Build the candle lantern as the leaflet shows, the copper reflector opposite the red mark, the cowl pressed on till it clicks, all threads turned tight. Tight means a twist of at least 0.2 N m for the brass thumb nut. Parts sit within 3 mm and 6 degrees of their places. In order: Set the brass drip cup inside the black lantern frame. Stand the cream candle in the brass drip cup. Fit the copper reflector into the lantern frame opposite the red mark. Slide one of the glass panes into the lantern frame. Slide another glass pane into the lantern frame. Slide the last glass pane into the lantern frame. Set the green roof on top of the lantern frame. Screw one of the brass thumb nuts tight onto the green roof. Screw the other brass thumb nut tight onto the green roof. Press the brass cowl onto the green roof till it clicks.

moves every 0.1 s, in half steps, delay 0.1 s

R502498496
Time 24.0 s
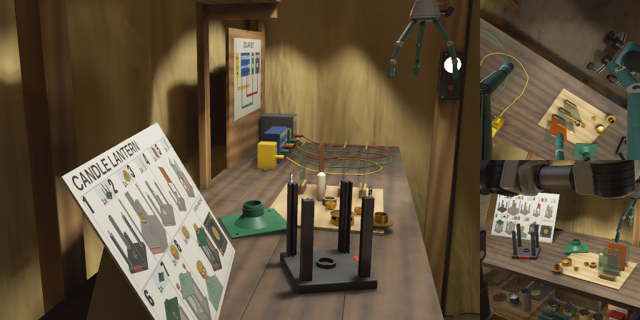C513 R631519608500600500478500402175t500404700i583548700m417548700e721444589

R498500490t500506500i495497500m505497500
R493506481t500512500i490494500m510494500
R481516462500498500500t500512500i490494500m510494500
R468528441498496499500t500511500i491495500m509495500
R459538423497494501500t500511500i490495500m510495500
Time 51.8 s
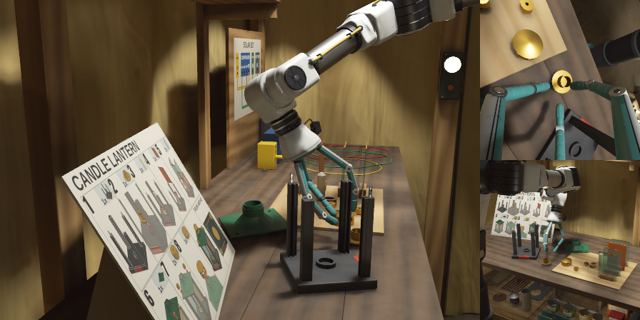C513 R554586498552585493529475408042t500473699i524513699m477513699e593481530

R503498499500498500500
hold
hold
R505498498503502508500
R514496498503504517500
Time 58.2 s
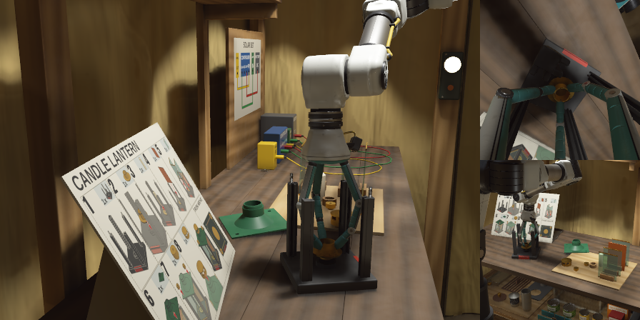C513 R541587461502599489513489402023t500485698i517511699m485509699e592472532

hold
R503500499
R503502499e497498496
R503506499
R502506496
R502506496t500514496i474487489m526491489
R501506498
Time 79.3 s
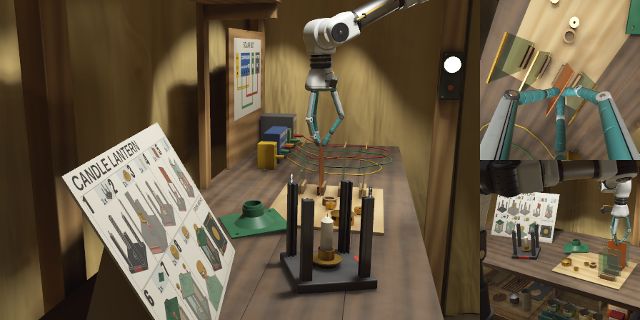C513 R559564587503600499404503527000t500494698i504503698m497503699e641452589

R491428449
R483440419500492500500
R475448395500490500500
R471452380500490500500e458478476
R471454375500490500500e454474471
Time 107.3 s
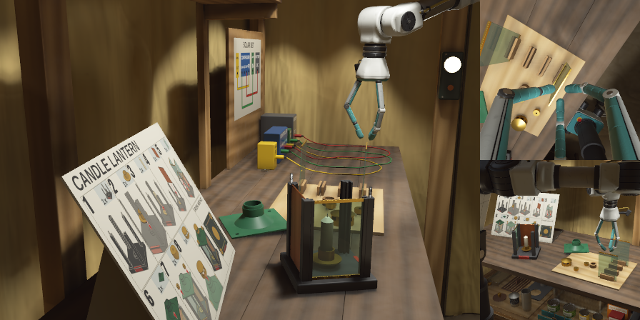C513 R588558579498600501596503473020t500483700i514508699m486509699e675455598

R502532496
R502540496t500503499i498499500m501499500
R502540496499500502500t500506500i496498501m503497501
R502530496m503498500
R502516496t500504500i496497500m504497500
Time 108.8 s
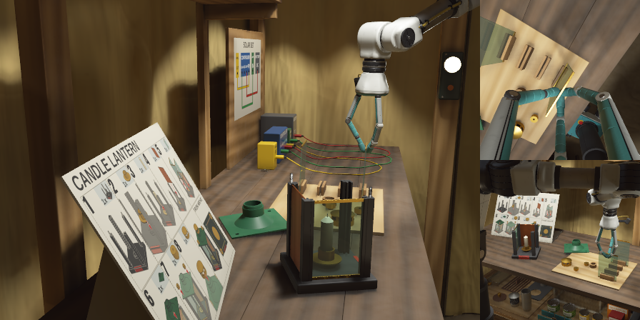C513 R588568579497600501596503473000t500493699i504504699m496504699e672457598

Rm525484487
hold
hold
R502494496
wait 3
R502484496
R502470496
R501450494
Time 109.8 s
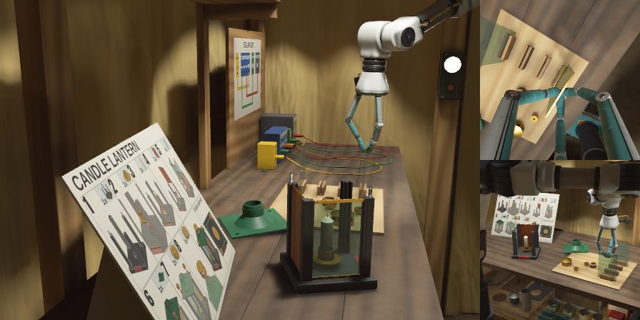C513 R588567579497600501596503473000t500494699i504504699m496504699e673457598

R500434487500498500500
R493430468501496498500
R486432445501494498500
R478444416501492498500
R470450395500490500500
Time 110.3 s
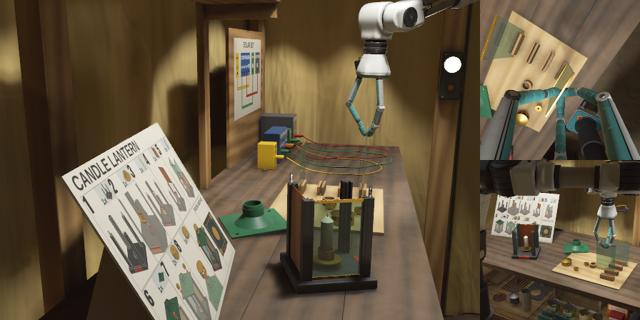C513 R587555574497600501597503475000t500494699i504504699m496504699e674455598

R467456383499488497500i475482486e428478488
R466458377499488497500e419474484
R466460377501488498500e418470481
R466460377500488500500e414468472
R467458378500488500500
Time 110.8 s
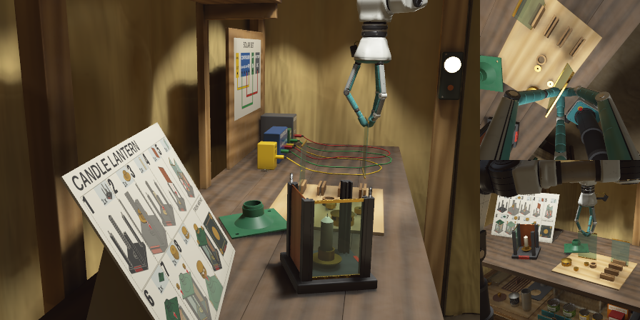C513 R580546550498600501598502483000t500493699i504504699m496504699e658450595

R468458376498488499500
R467458378498488499500
R466460377498488499500
R466460377500488500500e412468447
R467460378500488500500
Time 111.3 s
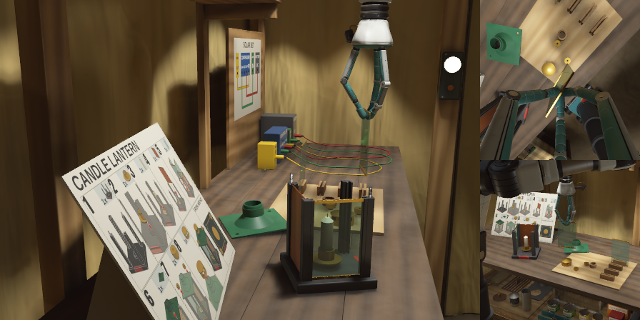C513 R573537524498600501600502492000t500493699i504503699m496504699e637443586

R467458378500488500500
R467460378499488497500
R467460378498488499500e422474423
R466460377498488499500e426474418
R466458375500488500500e430474414
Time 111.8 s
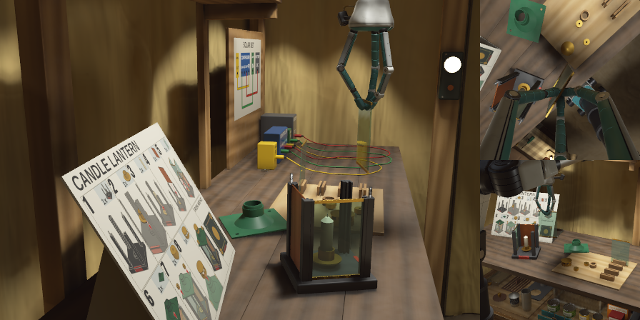C513 R565529498500600501600500501000t500493699i504503699m496504699e617437570

R467458378500488500500e434480411
R468460381500488500500e440484412
R470464391497490501500i476481486e449486416
R477474409497492501500
R484486432499494502500
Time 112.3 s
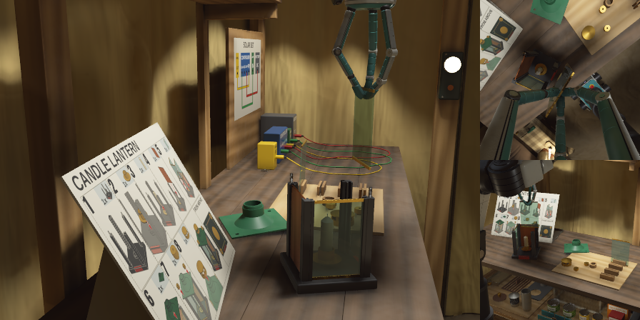C513 R558521472500600501600500510000t500493699i504503699m496504699e603432549

R491512458500496500500
R496538476500496500500
R499548488
R501542494
R502524496
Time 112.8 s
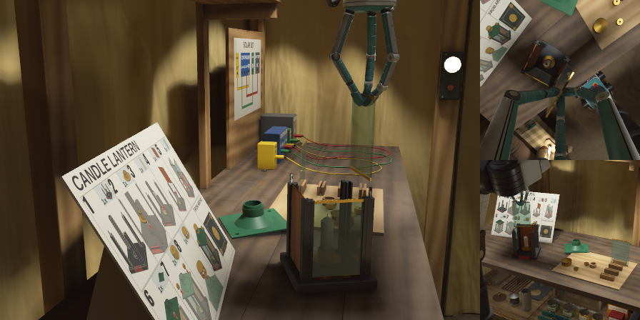C513 R555524462500600501599500513000t500493699i504503699m496504699e598434541

R504510497
hold
hold
Ri476481486m526485486
hold
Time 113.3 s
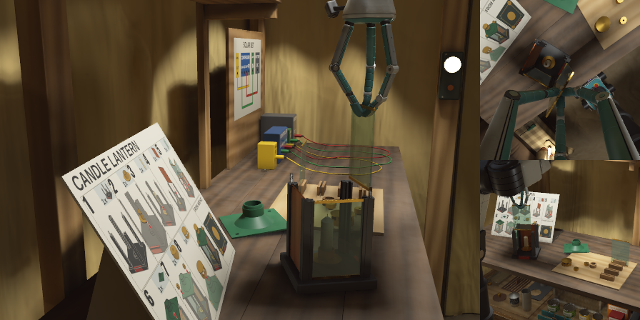C513 R555528462500600500599500513000t500493699i504503699m496504699e597436541

R501498498m525484486
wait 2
R501500498502502501500
R501500498502504501500
R501500498502506501500
hold
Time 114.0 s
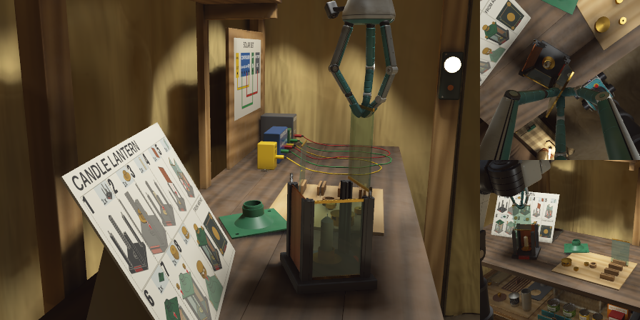C513 R555528463500600501599500512000t500493699i504503699m496504698e597436541

R502498496500504500500
hold
R502498496
hold
hold
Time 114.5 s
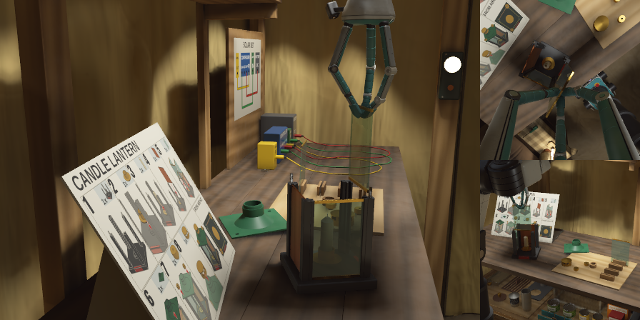C513 R555528463500600501600500510000t500493699i504503699m496504698e597436541

hold
R504498497502498501500
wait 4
R502498496
R503500495
R503504495
R502508496e500502500
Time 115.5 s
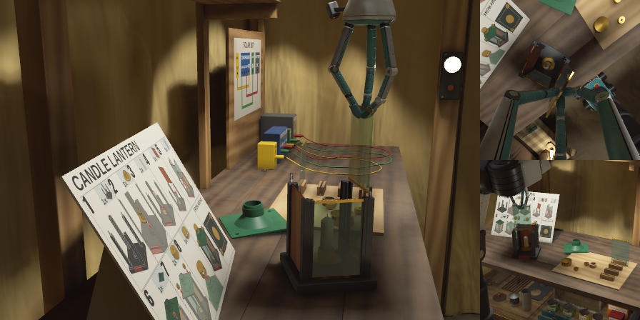C513 R555529463499600502599500511000t500493699i504503699m496504698e597436541

R501508498i477480486e500502500
R501508498e500500500
R504508497e499506502
R504508497e499506502
hold
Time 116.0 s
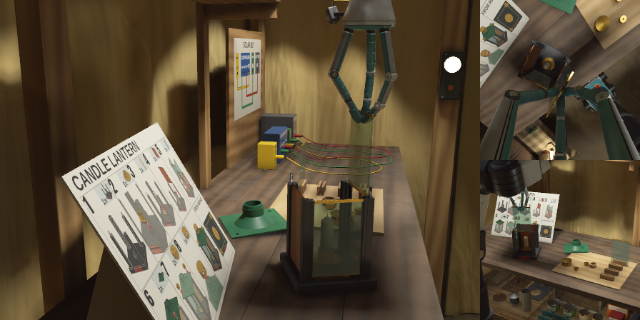C513 R555531462499600502599500511000t500493699i504503699m496503698e597437540

R501502498
hold
hold
hold
R501508498
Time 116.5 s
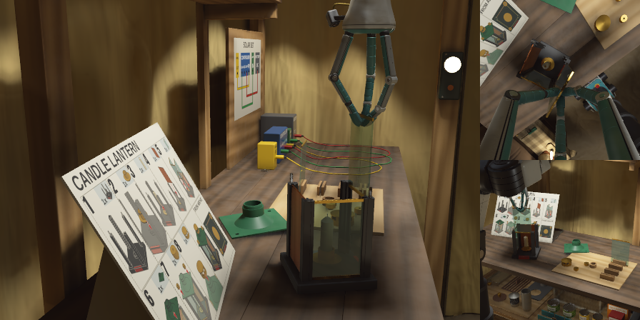C513 R555532463499600502599500511000t500493699i504503699m496503698e597437540

R501524498
R501550498498500499500
R501572498
R501592498e490552497
R502600496
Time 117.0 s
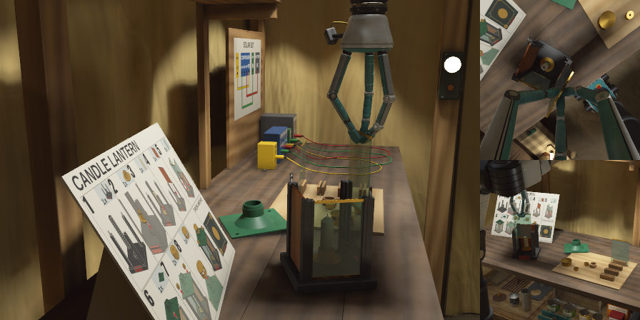C513 R555541463500600501599500511000t500493699i504503699m496503698e596442540

R502596496
R504590497
R503570499
R503548499
R501530498
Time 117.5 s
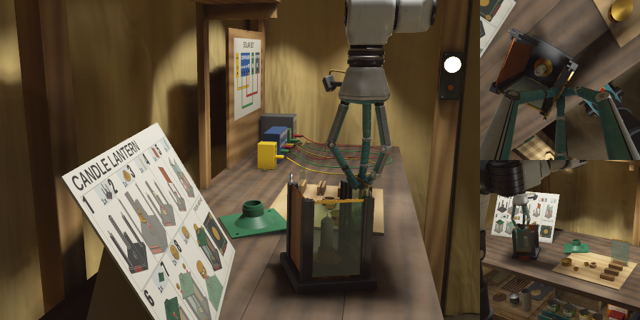C513 R555561463500600501599500511000t500493699i504503699m496503698e593454538

R502522496t500517493i482485490m519488490
Rt500506498i494495497m507496497
R501504498t500499500i501500500m499500500
Rt500499500i501500500m499500500
Rt500498500i501500500m499500500
Rt500498500i502500500m498500500
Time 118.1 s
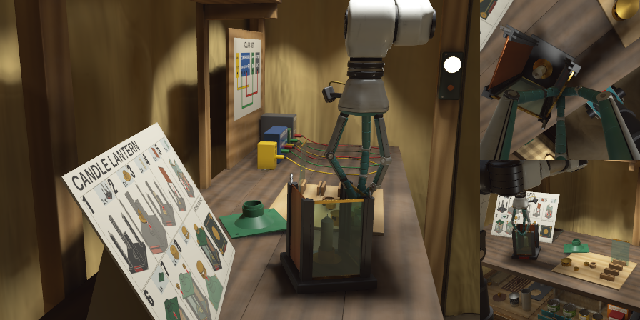C513 R555565463500600501599500511003t500491699i506505699m495505699e593457538

Rt500495500i507503500m494502500
Rt500493500i509504500m491504500
Rt500496500m492503500
Rt500498500i503501500m497501500
hold
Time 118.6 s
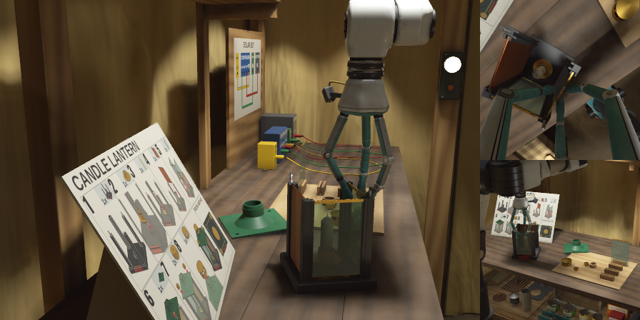C513 R555565463500600501599500511021t500484699i515509700m486509699e593457538

hold
R502486496i499500500
R503470499
R502446501500504500500e504464506
R500432509500508500500
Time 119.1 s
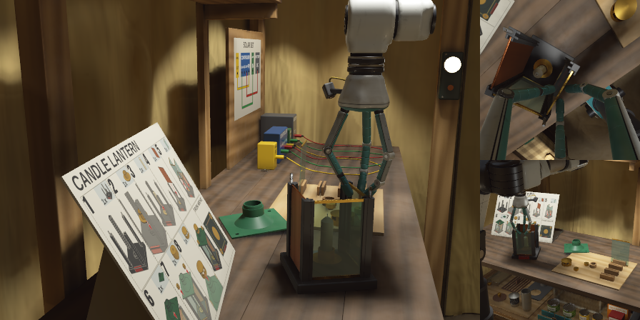C513 R555562463500600501599500511020t500484699i514509699m486508699e593456538

R500440522500520500500
R500462538500532500500
R500484551500542500500
R497494556500546500500
R497498556502546501500
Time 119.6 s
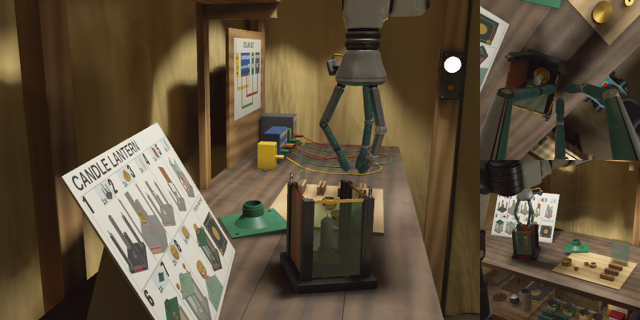C513 R554553470500600500600500490020t500484699i514509699m486508699e596450544

R497498556502546501500e523496540
R498498555502546501500e525494541
R499498557500546500500e527494542
R499498557500546500500
R499498557500546500500
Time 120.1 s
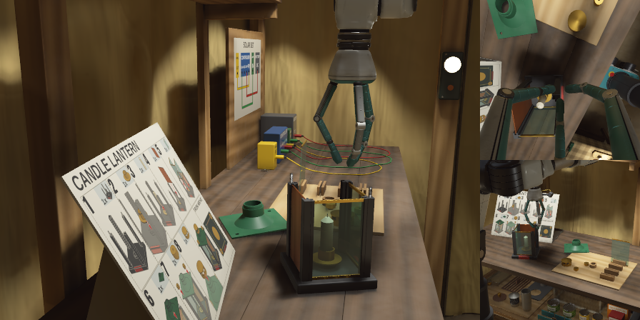C513 R553553483499600501590501456020t500484699i514509699m486508699e601449553

R500500555499548502500
R499500557501548503500
R499502557500548500500
R497500556500546500500
R497502556500546500500e526500530
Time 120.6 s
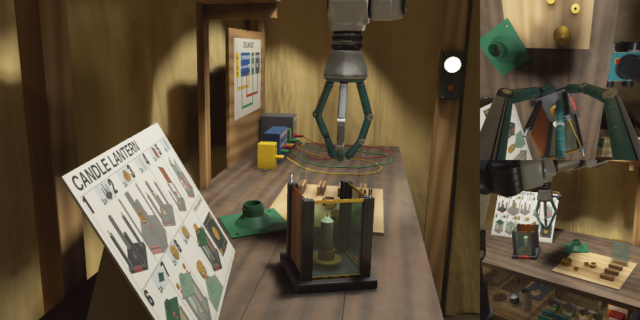C513 R553554496499600500569501427020t500484699i514509699m486508699e607449562

R497500556502546501500
R499500557502546501500
R499500557499546502500
R500500555499546502500
R499500557499548502500
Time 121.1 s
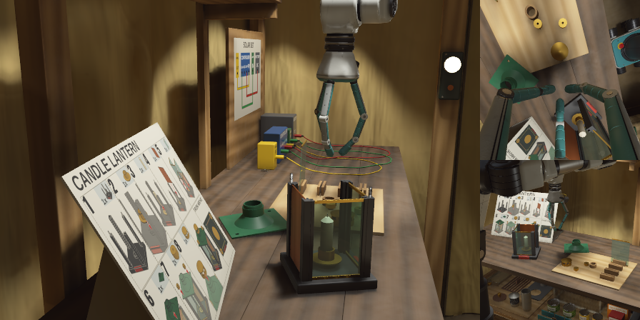C513 R552554509499600501539501408020t500484699i514509699m486508699e613449568

R498500555500548500500
R497500556500546500500e526500524
R497500556500546500500e524496520
R497500556500546500500e524502520
R499500557500548500500e525502521
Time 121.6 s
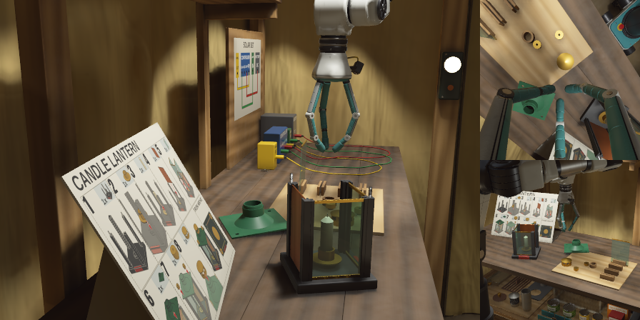C513 R551555522499600501505501400020t500484699i514509699m486508699e619450574

R500502555500546500500
R499500557501546503500
R498500555501546503500
R498500555499548502500
R497500556500548500500
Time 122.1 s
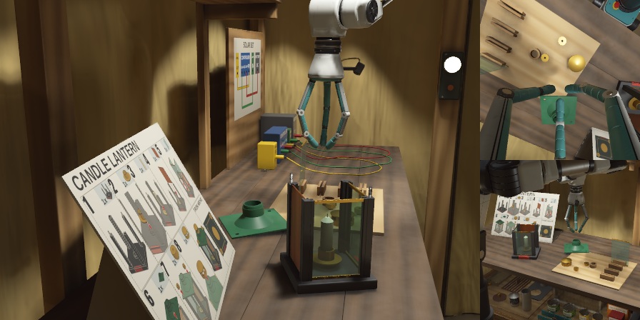C513 R550555535498600501469500405020t500484699i514509699m486508699e625450579

R499500557500546500500
R499500557500546500500
R500500555499546502500
R499500557499548502500e518504513
R499500557499546502500e517500510
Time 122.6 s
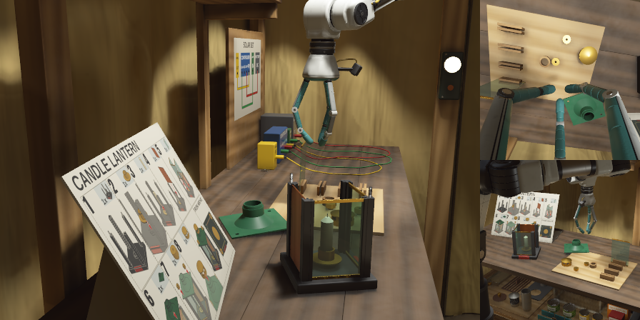C513 R550556548498600501438499422020t500484699i514509699m486508699e630452582

R497500556500546500500
R500502555500546500500
R497498556499548502500
R499500557499548502500
R499500557499546502500
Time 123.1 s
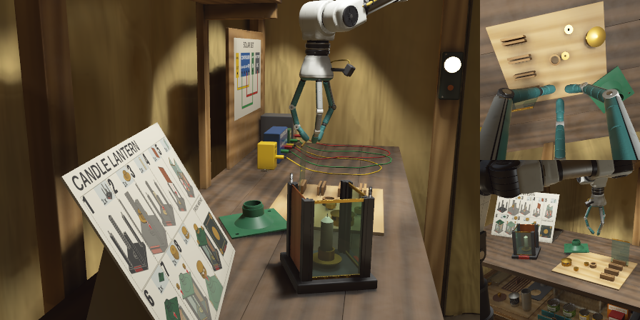C513 R549557561498600500414498448020t500484699i514509699m486508699e633452585

R497500556500546500500
R497500556500546500500e507502503
R498500555500548500500e505502503
R500500555501546503500e503502504
R500500555501546503500
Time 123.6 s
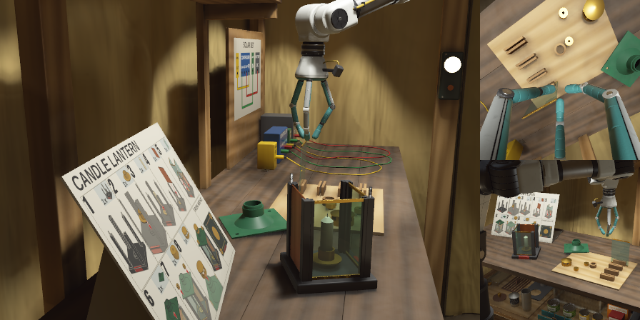C513 R548557574498600500402498482020t500484699i514509699m486508699e636453586

R499500557499546502500
R499500557500548500500
R498500555500546500500
R500498547500540500500
R501498536499530502500
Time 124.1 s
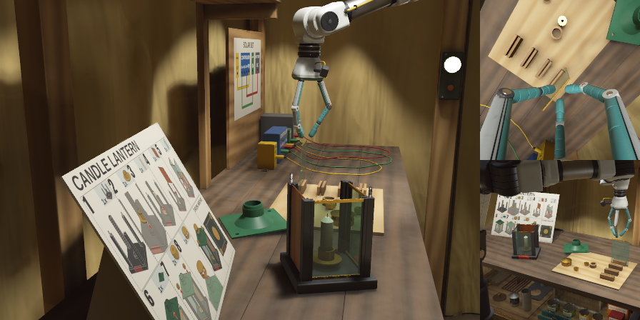C513 R547558587498600501401497517020t500484699i514509699m486508699e637454587

R501498521499518502500
hold
hold
hold
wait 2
R504496497
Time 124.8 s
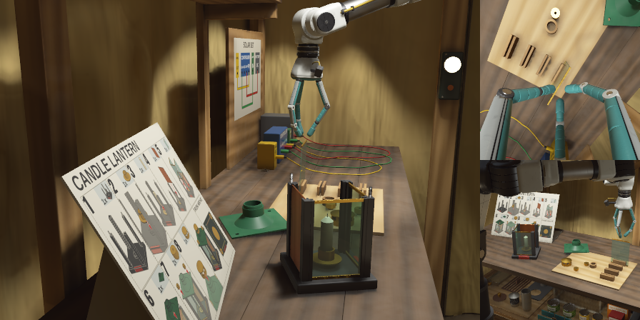C513 R547558591497600501404497527020t500484699i514509699m486508699e637455587

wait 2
R502504496
R502514496
R502532496501500498500
R502542496t500502500i498498500m501499500e485516490
R502540496t500504500i496497500m503498500
R504530497i496497500
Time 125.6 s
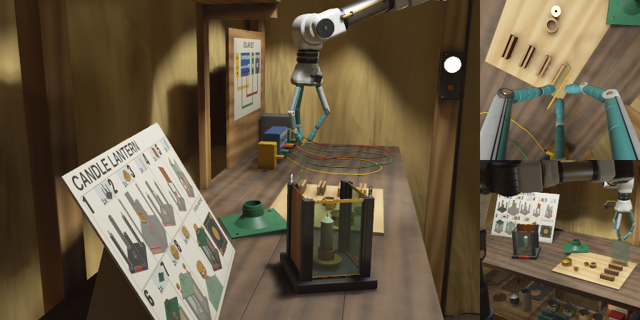C513 R547563591498600501404498527019t500484699i514508699m486508699e635457586

R502516496t500504500i496498500m503498500
Rt500504500i496498500m503498500
Rt500504500i496498500m503498500
Rt500504501i496497500m503498501
R504496497t500499500i495497499m503498500
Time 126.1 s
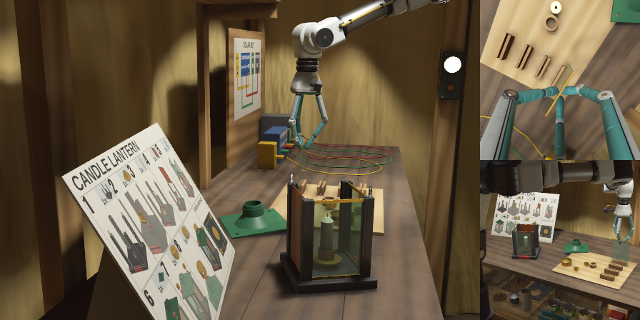C513 R547568591498600501404498527007t500491699i508505700m491505699e634458585

Rt500501500i499499500m501500500
Rt500510496i490494495m509495495
Rt500518493i480488490m519489491
Rt500523490i474484485m525485487
Rt500521491
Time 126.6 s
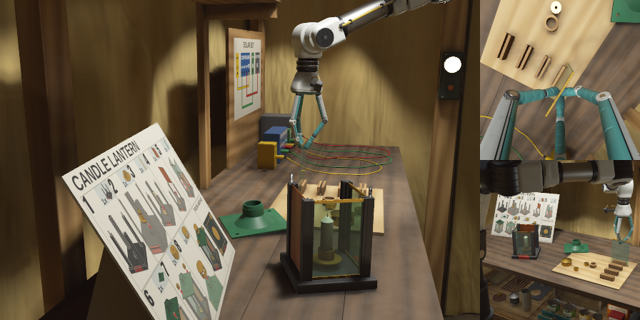C513 R547568591498600501404498527000t500493699i504504699m495504698e634458585

Ri475484486
R502494496
R502484496
R502470496
R503450495502498501500
R502434487502496501500
R500428471500488500500
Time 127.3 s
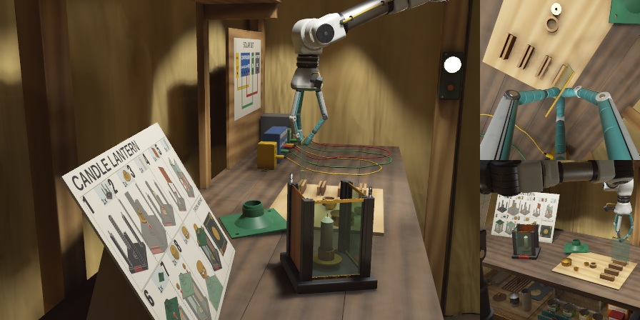C513 R547564591498600501404497527000t500493699i503504699m495504698e635457586

R499432451501478498500e503470499
R498446430501468498500e495474496
R494456415501460498500e486480491
R494464406501456498500e483486490
R495466404501456498500e479488488
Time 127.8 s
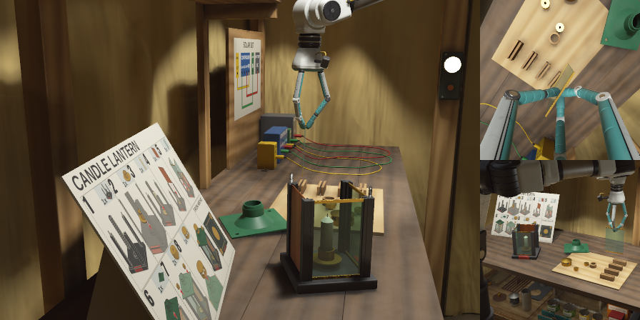C513 R547551580498600501400497510000t500493698i503504699m495504698e636451586

R495466404501456498500e480484486
R495466404499456497500
R496468405499454497500
R495468404501454498500i476483486
R496468405501454498500
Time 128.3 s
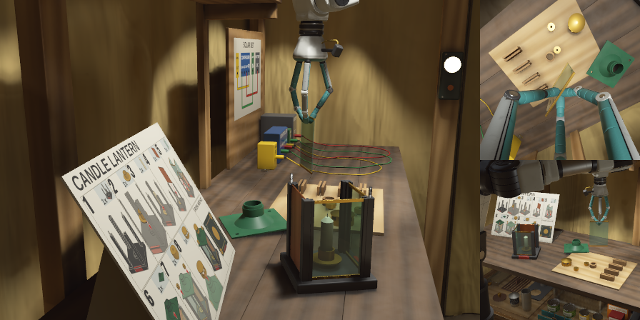C513 R545545560498600501403499476000t500493698i503504699m495504698e632447583

R495468404500456500500e470486479
R495468404498456499500e467484476
R495468404498456499500e466482473
R495468404499454497500e465484470
R495466404501454498500e463484467
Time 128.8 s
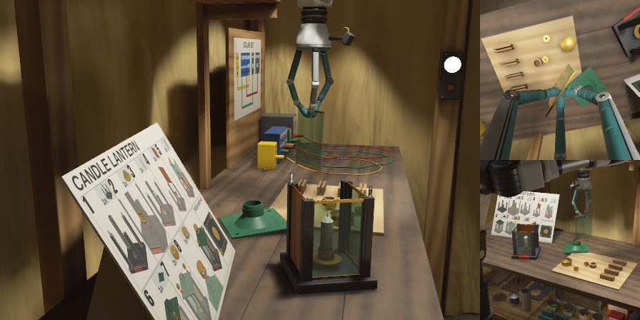C513 R544538539499600501417499444000t500493699i503504699m495504698e625444578

R495466404500454500500
R495468404500456500500
R496468407500456500500
R496470405501456498500
R495468404501454498500e460484454
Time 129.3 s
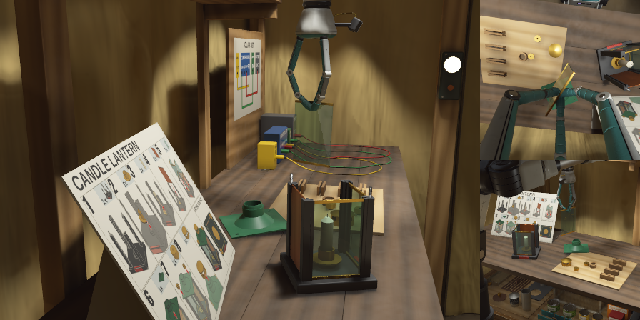C513 R542532519499600501441500420000t500493699i503504699m495504698e617440570

R495468404498454499500e461482452
R495468404498456499500
R495468404500456500500
R494468406500456500500
R494468406500454500500
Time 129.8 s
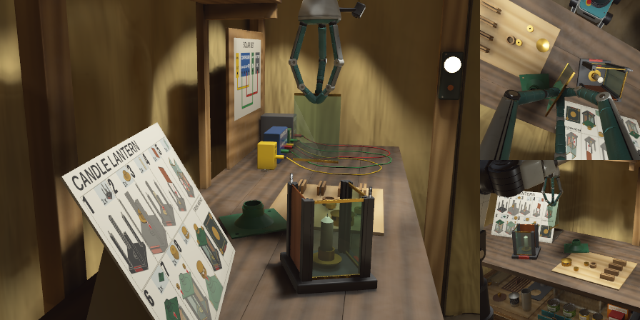C513 R541526499500600500471500404000t500493699i503504699m495504698e608437559

R496468407498456499500
R497470410500456500500e468488442
R496476420500464500500
R497488437500470500500
R500514458500482500500
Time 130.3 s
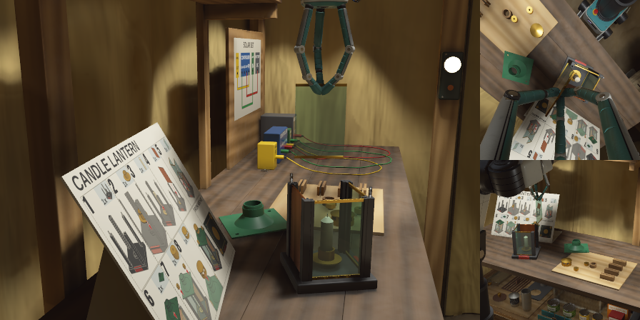C513 R540520479500600501504501400000t500493699i503504699m495504698e600435546

R500540476500488500500
R501548489
R503542495
R502522496
R504510497
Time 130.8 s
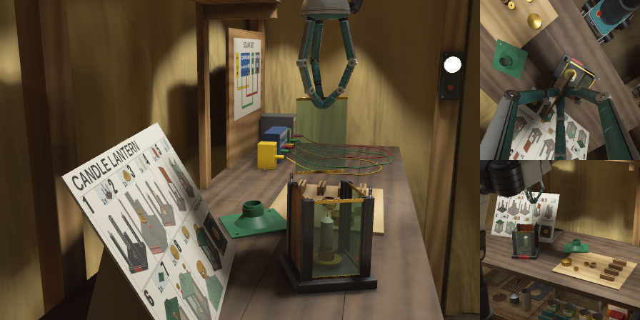C513 R539526474501600501513500401000t500493699i503504699m495504698e597439543

hold
hold
hold
R502498496500498500500
Ri476482486
